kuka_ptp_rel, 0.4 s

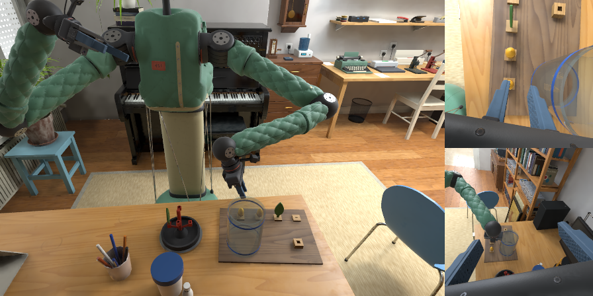R joints 58 39 -26 131 -90 69 -19, 608 -57 686, 26 89 -37, 91 -11 39, 110. L joints 55 58 -77 123 -128 103 141, 610 331 170, 7 37 -93, 98 -19 0, 27. Torso joints 792. Camera 1322 226 840, -84 2 -55, 2 100 2

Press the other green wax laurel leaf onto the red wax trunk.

R: PTP_REL {A1 -0.04, A2 0.01, A3 0.01, A4 -0.06, A5 0.03, A6 -0.01, A7 -0.08}
L: PTP_REL {A1 -2.94, A2 7.48, A3 2.25, A4 -2.52, A5 1.07, A6 -4.57, A7 0.18}
